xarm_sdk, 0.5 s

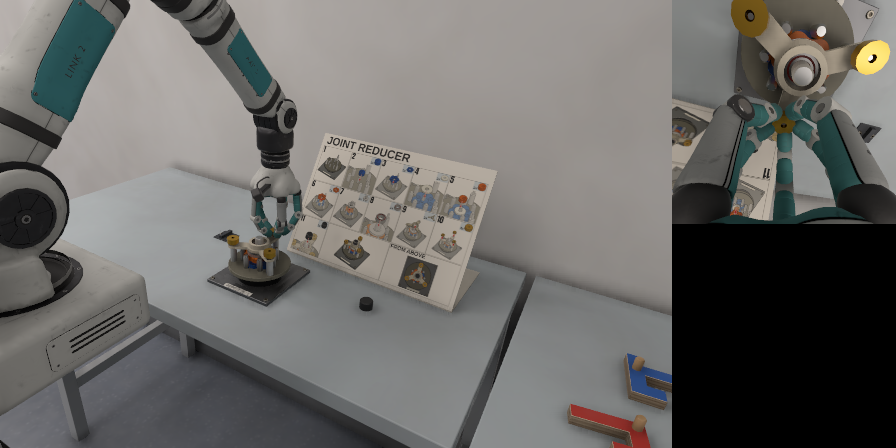R 576 -10 97, 0 0 -100, 62 79 0, 19, tips 0 -17 145, 16 -6 146, 10 14 146, -10 15 146, -17 -6 146. Base. Camera -175 -571 565, 79 43 -43, 50 -86 5
arm.set_servo_cartesian([576.2, -9.9, 96.9, -179.7, -0.1, 142.0])
arm.set_gripper_position(100)
arm.move_thumb(0.0, -17.0, 145.2)
arm.move_index(16.0, -6.0, 145.5)
arm.move_middle(10.0, 14.2, 145.7)
arm.move_ring(-9.7, 14.7, 145.7)
arm.move_little(-16.8, -5.8, 146.0)
base.move(0.0, 0.0, 0.0)

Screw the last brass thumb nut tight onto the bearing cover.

arm.set_servo_cartesian([576.0, -10.0, 98.0, -179.7, 0.0, 82.7])
arm.set_gripper_position(20)
arm.move_thumb(0.0, 1.5, 132.7)
arm.move_index(-10.8, 4.9, 125.7)
arm.move_middle(-6.7, -9.0, 125.8)
arm.move_ring(5.4, -10.2, 125.7)
arm.move_little(11.1, 4.1, 125.0)
base.move(0.0, -0.1, 0.0)
